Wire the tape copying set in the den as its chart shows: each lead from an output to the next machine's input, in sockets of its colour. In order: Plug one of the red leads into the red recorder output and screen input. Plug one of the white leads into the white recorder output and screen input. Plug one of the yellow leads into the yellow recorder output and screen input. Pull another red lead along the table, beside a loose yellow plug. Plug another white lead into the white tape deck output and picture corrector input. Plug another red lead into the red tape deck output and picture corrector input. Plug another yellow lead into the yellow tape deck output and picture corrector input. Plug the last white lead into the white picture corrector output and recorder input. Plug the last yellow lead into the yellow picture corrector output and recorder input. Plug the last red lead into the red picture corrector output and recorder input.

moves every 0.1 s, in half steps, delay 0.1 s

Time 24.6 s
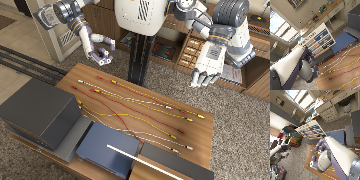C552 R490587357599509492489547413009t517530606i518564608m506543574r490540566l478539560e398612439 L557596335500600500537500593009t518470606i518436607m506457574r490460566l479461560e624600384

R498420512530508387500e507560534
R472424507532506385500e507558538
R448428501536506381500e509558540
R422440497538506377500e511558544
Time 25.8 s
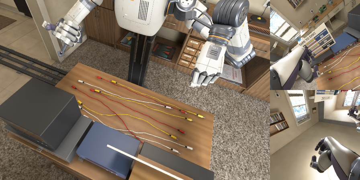C552 R433575356445436446575492434009t517529606i518564608m506543574r490540566l478539560e405640463 L557596335500600500537500593009t518470606i518436607m506457574r490460566l479461560e624600384

R408620522522522400500e525534532
R427628529524526406500e525532528
R443630537524528414500e524528524
R461632545525528422500e524526522
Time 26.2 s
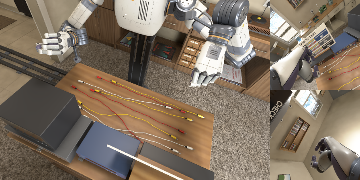C552 R416601361413492451548462421009t517529606i518564608m506543574r490540566l478539560e409646469 L557596335500600500537500593009t518470606i518436607m506457574r490460566l479461560e624600384

R475632552525530428500e524524522
R489626556527530433500e524522518
R501620562527530439500e524520516
R509612566527528445500e522520516
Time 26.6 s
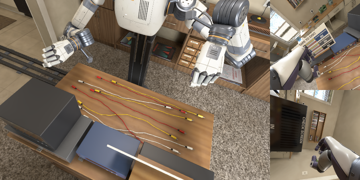C552 R413628372413539471514463408009t517529606i518564608m506543574r490540566l478539560e413650474 L557596335500600500537500593009t518470606i518436607m506457574r490460566l479461560e624600384

R515600568527526451500e520518516
R519588566527526457500e518516512
R523576564525524464500e518512510
R523566562523522470500e516512510
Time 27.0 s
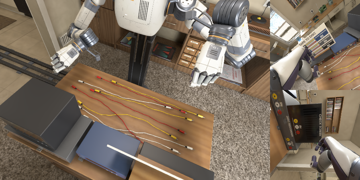C552 R416645385423564491491476403009t517529606i518564608m506543574r490540566l478539560e416653476 L557596335500600500537500593009t518470606i518436607m506457574r490460566l479461560e624600384

R521554556522520474500e514510510
R521546550520516478500e512508508
R519534542516514482500e510506506
R515528536514510486500e508506506
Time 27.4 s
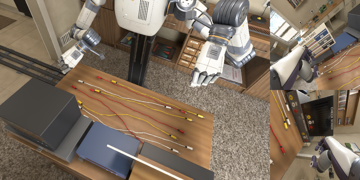C552 R421656397437577511476494403009t517529606i518564608m506543574r490540566l478539560e419655479 L557596335500600500537500593009t518470606i518436607m506457574r490460566l479461560e624600384

R510518526510508490500e506504502
R506512516506506494500e504502500
hold
hold
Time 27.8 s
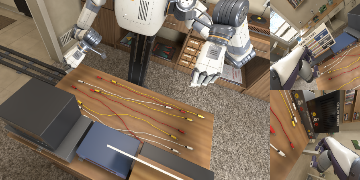C552 R423659401441579517472499404009t517529606i518564608m506543574r490540566l478539560e420655480 L557596335500600500537500593009t518470606i518436607m506457574r490460566l479461560e624600384

R500500500502500500500
hold
hold
R500504498 L486520502498504496500
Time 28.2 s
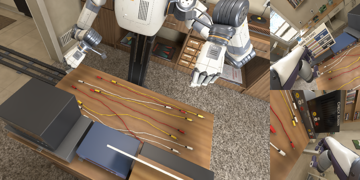C552 R423659401441579518471500404009t517529606i518564608m506543574r490540566l478539560e420655479 L557596335500600500537500593009t518470606i518436607m506457574r490460566l479461560e624600384

R500512496498504500500 L472544503496508494500
R500518494498506498500 L458568503492512490500
R500522492500508498500 L450580503490516488500
R502524490500508498500 L442590503490518486500
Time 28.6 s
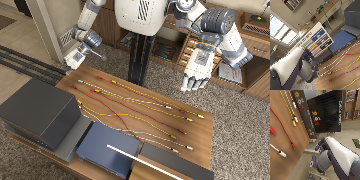C552 R423662400442579519469500405009t517529606i518564608m506543574r490540566l478539560e421656480 L551605336505600496542501591009t518470606i518436607m506457574r490460566l479461560e623603384

R502526490500508498500 L438598503490520486500
R502526490498508498500 L436602505488520486500
R500528492498508498500 L436604505488520486500
R500528492498508498500 L434602505486520486500
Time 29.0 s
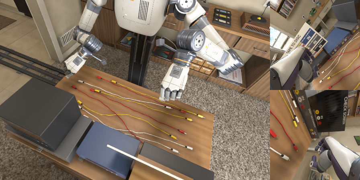C552 R423667398444580522463500407009t517529606i518564608m506543574r490540566l478539560e424658479 L538626336514598487555503583009t518470606i518436607m506457574r490460566l479461560e617614384

R500528492500510498500 L436602505488520486500
R500526490500510498500 L436602505488520486500
R502526490498508498500 L436604505488520484500
R502526490498508498500 L434602505486520484500
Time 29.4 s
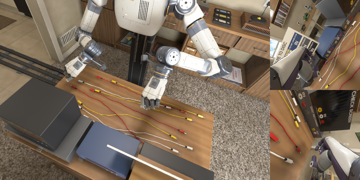C552 R423672397447581525457500410009t517529606i518564608m506543574r490540566l478539560e427659478 L526646336521595476566504575009t518470606i518436607m506457574r490460566l479461560e609624384

R502528490498508498500 L434604505488520486500
R500526490500510498500 L434604505488520486500
R500526492500508498500 L436602505488520486500
R500526492498508498500 L438598505488520486500
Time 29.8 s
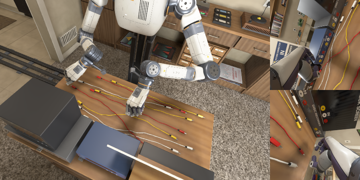C552 R424677395449582527452500412009t517529606i518564608m506543574r490540566l478539560e429660477 L515663337527591467575502567009t518470606i518436607m506457574r490460566l479461560e602631385

R500526492498508498500 L442592505488518486500e452532507
R500520492498508498500 L454576505490514490500
R502512494 L466552503492510494500
R502506498500502498500 L484528500
